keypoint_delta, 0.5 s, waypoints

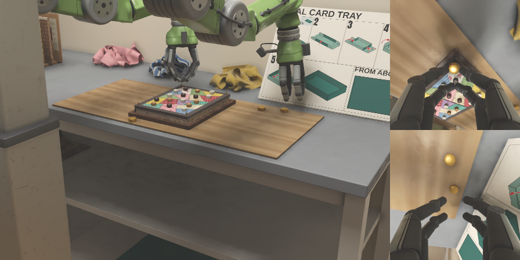R 273 415 1335, 15 99 -5, 30 0 95, 30, tips 18 -23 147, 18 23 146, -18 23 146, -18 -23 147. L -35 405 1469, 3 99 -15, 98 0 21, 19, tips 18 15 147, 18 -19 147, -18 -7 146, -18 7 146. Base. Camera 476, 0 37 93, 100 0 0

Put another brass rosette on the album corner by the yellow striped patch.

R499502500500501496503501504t500500500i500500500m500500500r500500500 L500500500486499497514500503t500498499i500504499m500503499r500497499 B500500500
